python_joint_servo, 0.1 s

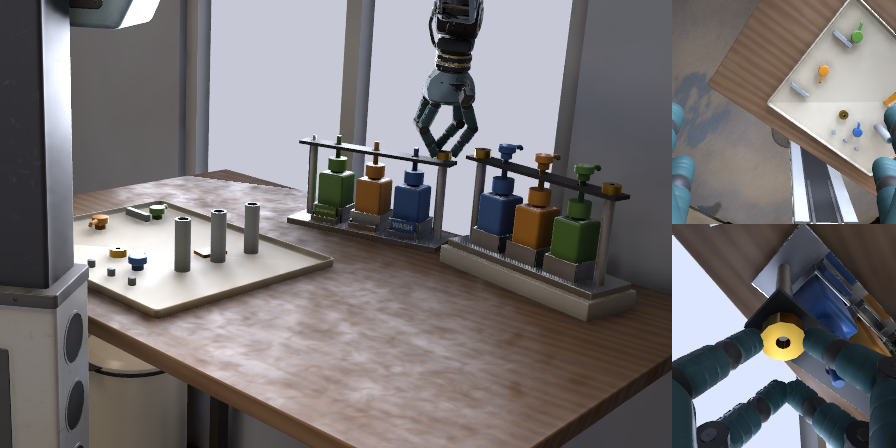R joints 86 65 -113 62 -74 57 62, 516 -521 171, 15 5 -99, -34 94 0, 21, tips 18 -19 130, 19 18 131, -19 7 131, -19 -4 131. L joints 114 38 -95 95 -71 98 -33, 472 144 452, 0 0 -100, 0 -100 0, 112, tips 19 66 131, 19 -66 131, -19 -66 131, -19 66 131. Torso joints 841. Base. Camera -1075 -463 478, 96 7 -28, 9 -99 6
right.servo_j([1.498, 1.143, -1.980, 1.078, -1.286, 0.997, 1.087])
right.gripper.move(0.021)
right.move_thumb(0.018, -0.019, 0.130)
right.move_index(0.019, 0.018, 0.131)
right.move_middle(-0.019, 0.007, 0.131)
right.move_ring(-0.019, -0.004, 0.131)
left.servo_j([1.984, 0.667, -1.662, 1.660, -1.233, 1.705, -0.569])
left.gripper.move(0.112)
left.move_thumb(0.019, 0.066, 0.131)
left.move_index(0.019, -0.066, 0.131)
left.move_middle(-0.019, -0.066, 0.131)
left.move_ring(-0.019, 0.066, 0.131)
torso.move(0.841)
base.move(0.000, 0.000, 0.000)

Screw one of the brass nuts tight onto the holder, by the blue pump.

right.servo_j([1.570, 1.135, -2.080, 1.124, -1.389, 0.965, 1.874])
right.gripper.move(0.006)
right.move_thumb(0.019, -0.010, 0.128)
right.move_index(0.019, 0.001, 0.124)
right.move_middle(-0.019, -0.008, 0.123)
right.move_ring(-0.019, 0.011, 0.122)
left.servo_j([1.985, 0.667, -1.662, 1.661, -1.233, 1.706, -0.568])
